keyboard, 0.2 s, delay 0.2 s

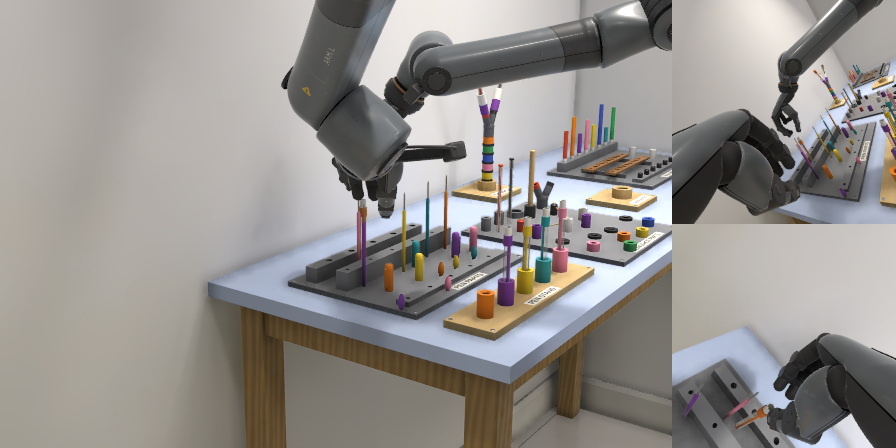R 38 343 1429, 0 100 0, -94 0 34, 20, tips 17 29 123, 25 65 124, 6 65 125, -13 40 67. L 55 284 1093, 10 86 50, 8 50 -86, 14, tips 17 -32 124, 25 -62 124, 6 -62 125, -14 -63 121. Camera 491, 0 28 96, 100 1 0

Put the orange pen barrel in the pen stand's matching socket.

R> f14 x1 thumb 0 1 0 middle 0 -1 1 L> x1
